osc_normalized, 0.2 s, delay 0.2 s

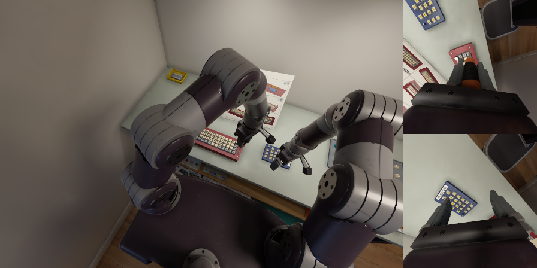R 421 -183 974, -1 0 -100, -78 63 1, 88. L 402 9 1060, 0 0 -100, -86 52 1, 30. Base. Head 24 60. Camera 4 26 1751, 45 20 -87, 41 -91 0

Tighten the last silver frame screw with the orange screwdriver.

[0.000, 0.000, 0.000, 0.000, 0.000, 0.000, -0.88, 0.001, -0.005, -0.069, -0.011, -0.003, -0.076, 1.00, 0.000, 0.000, 0.000, 0.000, 0.000]
